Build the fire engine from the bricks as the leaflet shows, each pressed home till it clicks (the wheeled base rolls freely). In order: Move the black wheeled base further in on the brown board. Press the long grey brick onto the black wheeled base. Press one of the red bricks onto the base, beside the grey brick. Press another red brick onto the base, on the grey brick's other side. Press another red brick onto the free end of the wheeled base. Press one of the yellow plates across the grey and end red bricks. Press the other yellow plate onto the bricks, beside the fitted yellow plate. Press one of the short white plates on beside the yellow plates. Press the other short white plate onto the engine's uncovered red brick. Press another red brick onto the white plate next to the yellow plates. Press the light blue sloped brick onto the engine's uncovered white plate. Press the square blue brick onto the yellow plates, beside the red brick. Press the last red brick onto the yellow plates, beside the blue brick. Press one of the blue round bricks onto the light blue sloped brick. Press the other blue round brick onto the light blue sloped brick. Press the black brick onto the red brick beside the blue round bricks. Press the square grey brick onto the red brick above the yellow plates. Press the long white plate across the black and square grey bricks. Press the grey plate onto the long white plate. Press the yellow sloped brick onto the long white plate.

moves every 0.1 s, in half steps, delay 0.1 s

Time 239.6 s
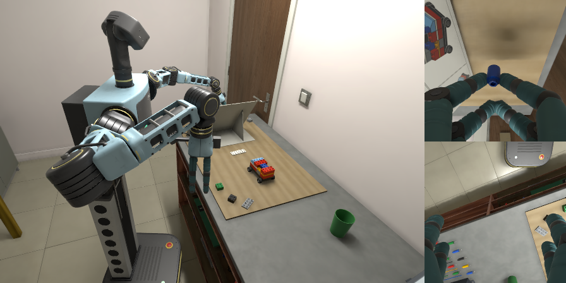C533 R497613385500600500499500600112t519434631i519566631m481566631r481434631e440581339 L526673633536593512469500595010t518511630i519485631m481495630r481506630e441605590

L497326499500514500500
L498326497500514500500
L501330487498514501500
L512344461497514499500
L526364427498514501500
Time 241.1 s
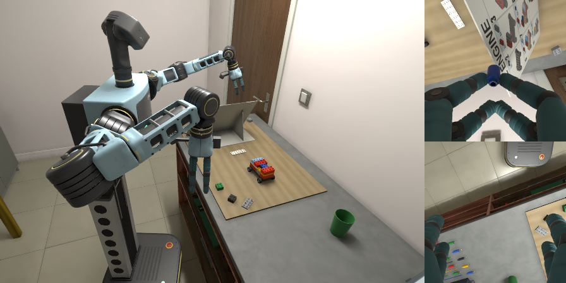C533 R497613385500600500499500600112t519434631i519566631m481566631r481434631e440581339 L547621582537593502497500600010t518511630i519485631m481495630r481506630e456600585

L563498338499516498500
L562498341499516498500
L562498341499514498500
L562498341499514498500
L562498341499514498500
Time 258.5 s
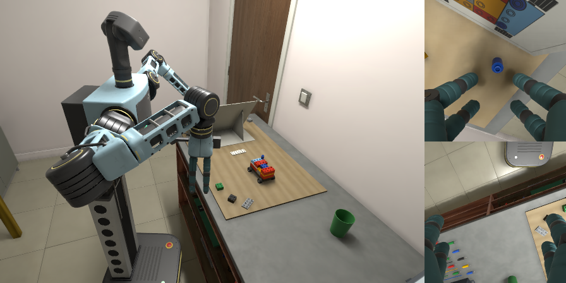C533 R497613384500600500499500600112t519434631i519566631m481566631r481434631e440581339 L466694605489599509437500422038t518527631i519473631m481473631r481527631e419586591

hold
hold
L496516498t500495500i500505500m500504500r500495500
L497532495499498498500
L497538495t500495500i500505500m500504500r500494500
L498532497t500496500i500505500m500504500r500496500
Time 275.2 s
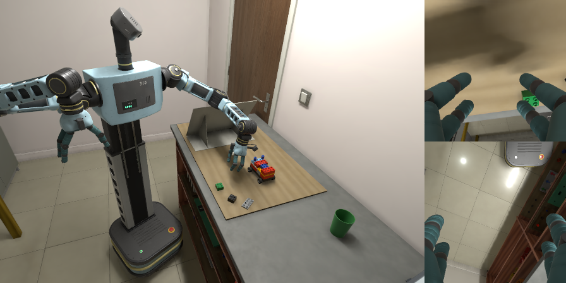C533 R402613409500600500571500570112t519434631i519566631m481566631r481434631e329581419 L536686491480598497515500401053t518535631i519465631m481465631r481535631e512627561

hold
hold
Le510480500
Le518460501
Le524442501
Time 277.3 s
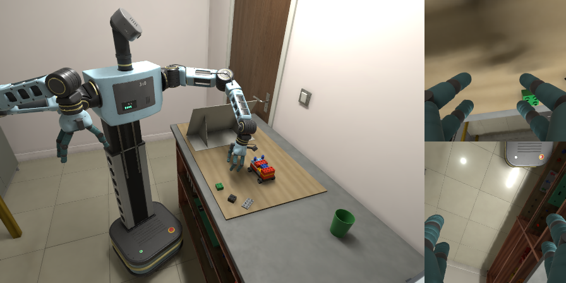C533 R401613409500600500571500570112t519434631i519566631m481566631r481434631e329581419 L535686491480598497515500401053t518535631i519465631m481465631r481535631e519597556

L488508404496452509500
L484510379496438511500
L481512362493428513500
L481514356491422513500
L479516362490420512500
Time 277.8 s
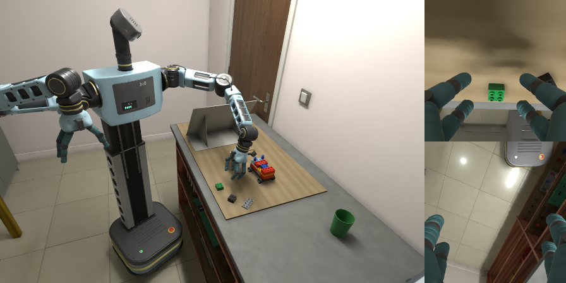C533 R401613409500600500571500570112t519434631i519566631m481566631r481434631e329581419 L533687473476596489543501410053t518535631i519465631m481465631r481535631e518601543

L483520375488422510500
L486526402488430508500
L489530429489442506500
L494522458491462504500
hold
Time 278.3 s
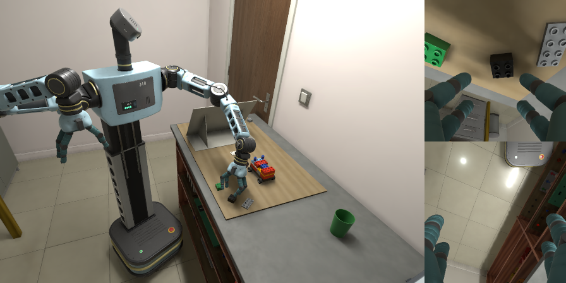C533 R401613409500600500571500570112t519434631i519566631m481566631r481434631e329581419 L531691451478594473578501438053t518535631i519465631m481465631r481535631e512608528

hold
hold
hold
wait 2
L499500504
L499500506
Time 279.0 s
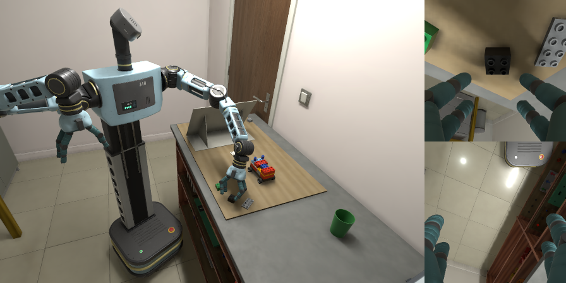C533 R401613409500600500571500570112t519434631i519566631m481566631r481434631e329581419 L530693447480593468585500448053t518535631i519465631m481465631r481535631e511609528

hold
hold
hold
hold
Re500488498 L502516500t500495500i500505500m500505500r500495500e485512483
L504534499500498500500
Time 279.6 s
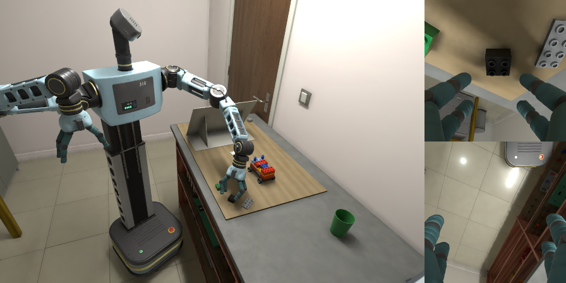C533 R401613409500600500571500570112t519434631i519566631m481566631r481434631e329581419 L530694447480593468585500448053t518535631i519465631m481465631r481535631e512609528

L502540498t500495500i500505500m500505500r500495500
L500536500t500499500i500502500m500502500r500498500
L500520502t500493498i500510498m500510498r500490498
Lt500499500i500501500m500501500r500499500
L499502504t500493498i500509498m500509498r500491498
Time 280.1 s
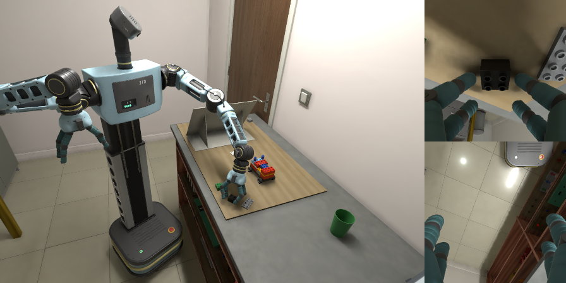C533 R401613409500600500571500570112t519434631i519566631m481566631r481434631e328580419 L531700446480593468586500449042t518529631i519471631m481471631r481529631e508614524

Lt500501501i500498501m500498501r500502501
hold
hold
L498498502t500494500i500505500m500506500r500495500
Lt500496499i500504499m500504499r500496499
Lt500488497i500518495m500518495r500483495
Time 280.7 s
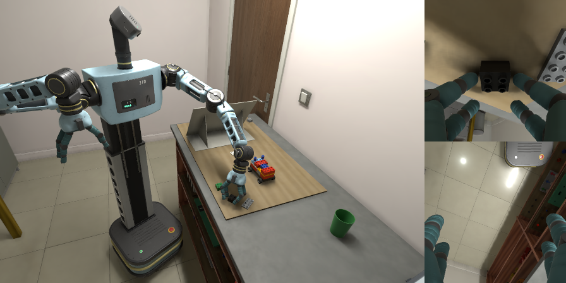C533 R401613409500600500571500570112t519434631i519566631m481566631r481434631e328580419 L531700447481593468586500449037t518527631i519473631m481474631r481527631e508614524

Lt500495500i500505500m500505500r500496500
Lt500501501i500498501m500503501r500498501
Lm500501502r500500503
L497490504
L497482504t500498499i500502499m500501500r500498500
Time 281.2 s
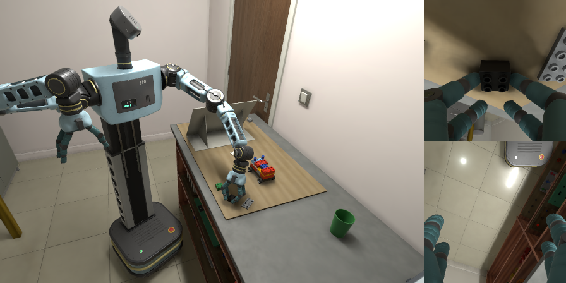C533 R401613409500600500571500570112t519434631i519566631m481566631r481434631e328580419 L531700446481593468586500449030t518523631i519476631m481483631r481519631e508614524

L499464504t500486496i500519494m500516494r500484494
L503452507500498500500t500477491i500534485m500529484r500471484
L515442519500490500500t500472487i500540478m500535477r500465477
L527442540500480500500t501474487m500525482r500475483
L550446567500466500500t501474488m500524483
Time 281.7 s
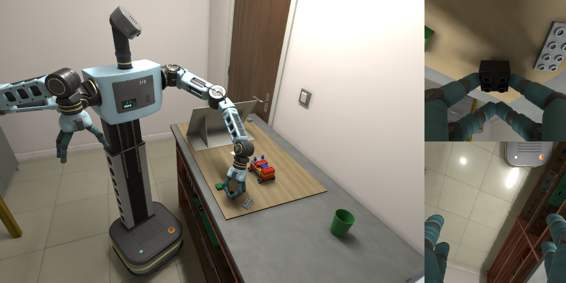C533 R401613409500600500571500570112t519434631i519566631m481566631r481434631e328580419 L531694447481593468587500450025t518520630i519478631m481496627r481506627e511609527

L569450588500454500500i500539479m500524484r500477485
L585456608500448500500
L592460615500444502500
L595462620500442502500
L595464620500442502500e512466588
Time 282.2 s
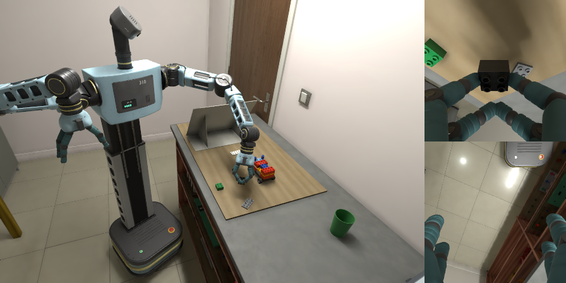C533 R401613409500600500571500570112t519434631i519566631m481566631r481434631e328580419 L543685461491593464596499473025t519519630i519478631m481496627r481506627e518599544

L597462620500442500500t499476489m500523484
L594464618500442500500
L587466608500442500500e499490571
L577470598500442500500
L564476579500450500500
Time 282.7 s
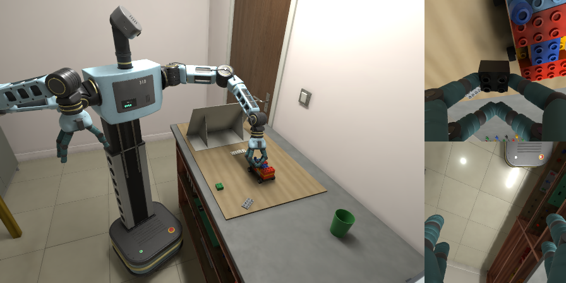C533 R401613409500600500571500570112t519434631i519566631m481566631r481434631e328580419 L564677485506593463599500516025t518519630i519478631m481496627r481506627e519593562

L551480563500458500500
L531486540
L516492521502486500500
hold
hold
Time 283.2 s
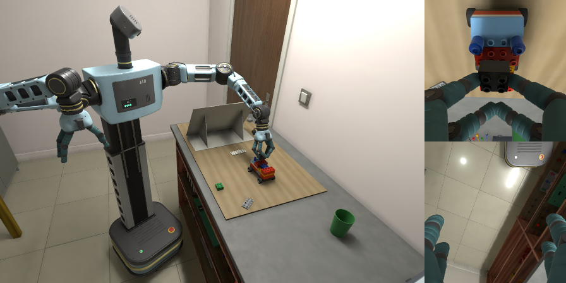C533 R401613409500600500571500570112t519434631i519566631m481566631r481434631e328580419 L574674497515593465592500540025t518519630i519478631m481496627r481506627e518593569

hold
L498498502500500498500
hold
hold
hold
